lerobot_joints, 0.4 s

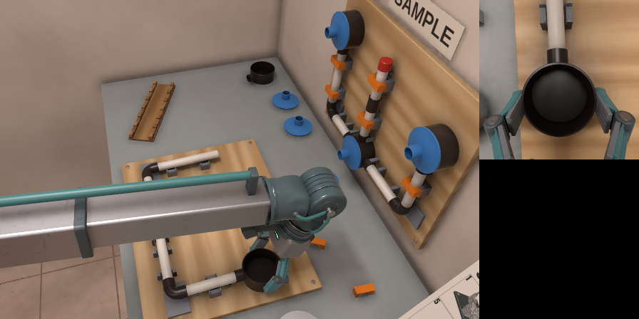R joints 3 85 258 258 -1 -109 -3, 927 -54 893, -41 0 -91, 0 100 0, 79. Torso joints 696. Base. Camera 751 -455 1662, 20 66 -72, 96 -28 1
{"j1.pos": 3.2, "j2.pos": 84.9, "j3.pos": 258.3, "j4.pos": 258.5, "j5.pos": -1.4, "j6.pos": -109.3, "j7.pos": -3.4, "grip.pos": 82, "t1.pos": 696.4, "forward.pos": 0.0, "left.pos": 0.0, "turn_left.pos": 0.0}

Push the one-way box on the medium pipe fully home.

{"j1.pos": 3.2, "j2.pos": 84.7, "j3.pos": 260.1, "j4.pos": 260.2, "j5.pos": -1.4, "j6.pos": -110.0, "j7.pos": -3.3, "grip.pos": 96, "t1.pos": 696.4, "forward.pos": 0.1, "left.pos": 0.0, "turn_left.pos": 0.0}
